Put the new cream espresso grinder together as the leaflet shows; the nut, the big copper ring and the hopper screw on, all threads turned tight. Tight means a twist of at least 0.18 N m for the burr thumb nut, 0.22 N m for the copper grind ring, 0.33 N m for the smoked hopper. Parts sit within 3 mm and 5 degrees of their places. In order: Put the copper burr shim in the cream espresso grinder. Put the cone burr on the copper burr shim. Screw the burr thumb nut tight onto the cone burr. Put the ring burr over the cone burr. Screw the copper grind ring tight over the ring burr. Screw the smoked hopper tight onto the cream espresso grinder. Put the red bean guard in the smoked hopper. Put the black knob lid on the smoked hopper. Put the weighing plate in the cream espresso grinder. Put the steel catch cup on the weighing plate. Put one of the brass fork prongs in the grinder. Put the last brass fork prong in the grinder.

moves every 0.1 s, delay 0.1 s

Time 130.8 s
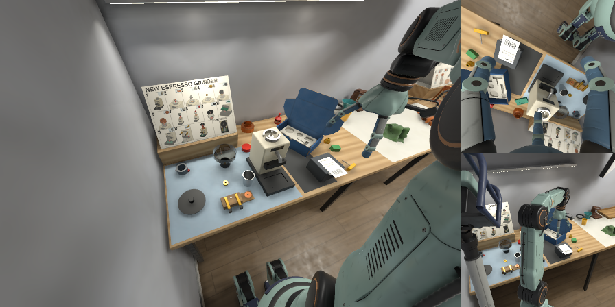C546 R597578343500600500404500472142t500418647i571541647m429541647e551512269

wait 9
R498500500t500501500i499500500m501500500
R490503499t500512500i490494500m510494500
R480506499
R470508498t500510499i491495499m509495499
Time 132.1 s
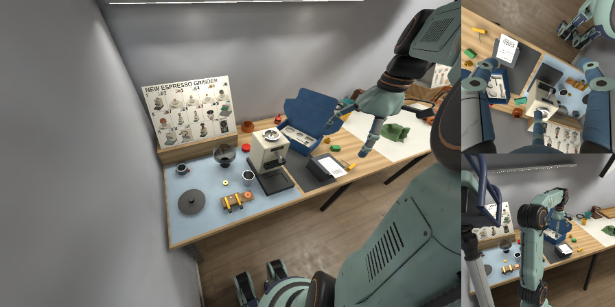C546 R592579343500600500404500472127t500428647i562536647m438536647e549512268

R463510497t500507499i491495499m509495499
R454513497t500506500i490495500m510495500
R446515496t500505500i490494500m510494500
R443515494500499501500t500506500i489494500m511494500
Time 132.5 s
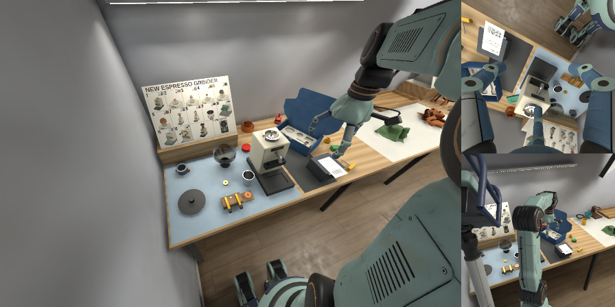C546 R573585342501600499404500472105t500436647i551530647m449530647e545510260

R443515493t500507500i490494500m510494500
R443514493t500508500i490494499m510494499
R443514492t500509500i490494495m510494495
R443513490500499501500t500509500i490494491m510494491
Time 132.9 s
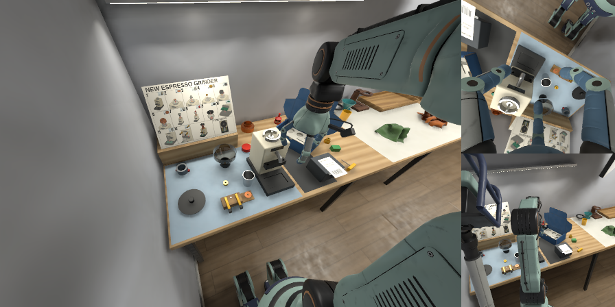C546 R548591339501600500404500471078t500446646i538522645m462522645e544509254

R444511488t500509500i488493488m512493488
R447507488t500512495i491495491m509495491
R455505488t500512491i497498495m503498495
R466505492t500512488i498499498m502499498
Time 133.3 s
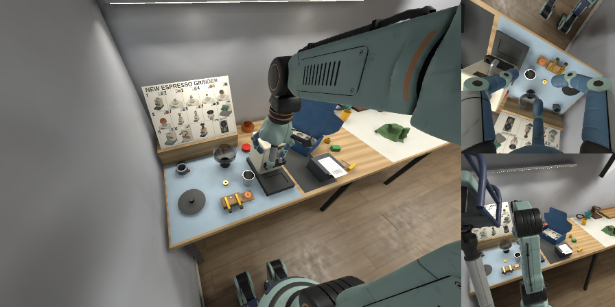C546 R525595333501600500405501470050t500461642i526515633m474515633e546509252

R478508498500499501500t500510492
R487519506t500508500i492496497m508496497
R493533511t500495505i499499500m501499500
R497547512t500497500
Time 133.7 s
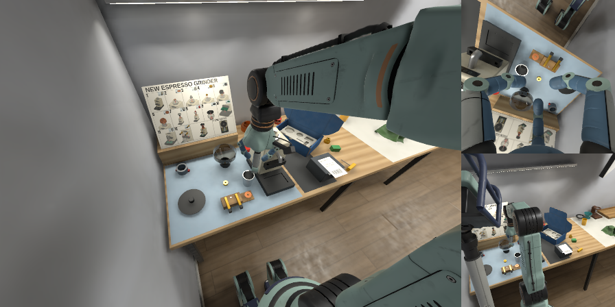C546 R519604335500600499405500469039t500469638i522513631m478513631e544510258

R498555511t500501495
R499559508501499500500t500504495i499499499m501499499
R499559506t500508496i490494495m510494495
R499558505t500502499i501501500m499501500
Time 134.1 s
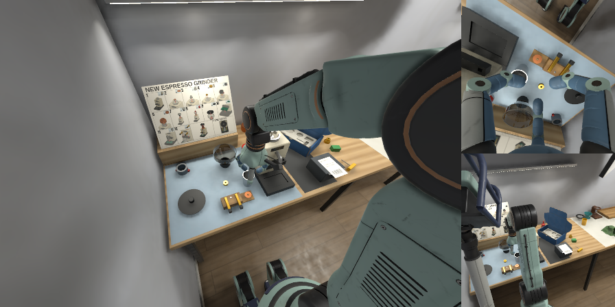C546 R518629339500600500405500468036t500471633i521512631m479512631e540514273

R499556503
R500547502
R500537501
R500527500t500499500
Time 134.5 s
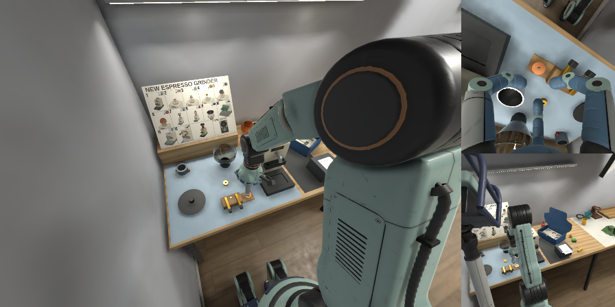C546 R518650339500600500405500468041t500472632i525514632m475514632e535520286

R500520500
R500511500500499501500i500500501m500500501
R500504500
R500500500500500500500
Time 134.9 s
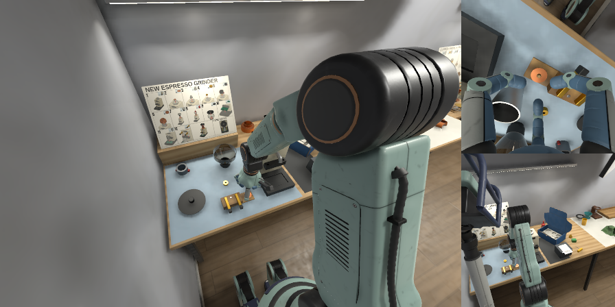C546 R518655339500600500405500468042t500471632i525515633m475515633e534523290

hold
hold
R501503498
R503507496
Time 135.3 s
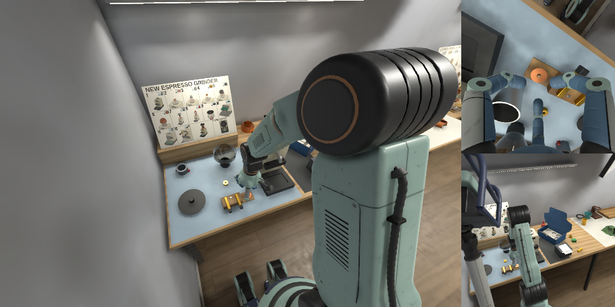C546 R518656339500600500405500468042t500471632i525514633m475515633e534523290

R503513496
R502517498
R501515499
R501509499
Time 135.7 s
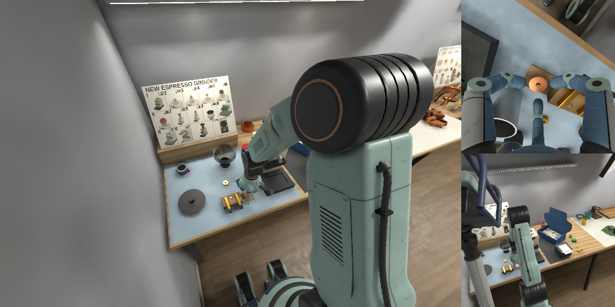C546 R519662338500600500405500468042t500471632i525514633m475514633e533525294

R500504499
R500502500
hold
hold
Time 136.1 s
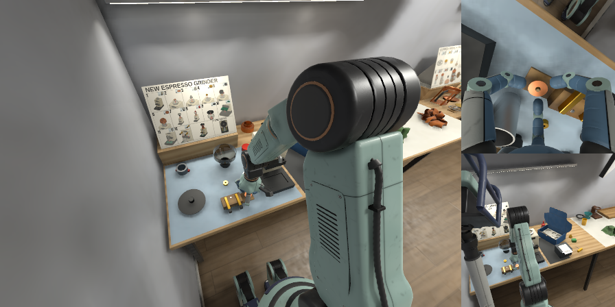C546 R519663338500600500405500468042t500471632i525514633m475514633e533526295

Rt500505500i495497500m505497500
hold
Rt500505501i495497500m505497500
Ri495497500m505497500
Rt500503500
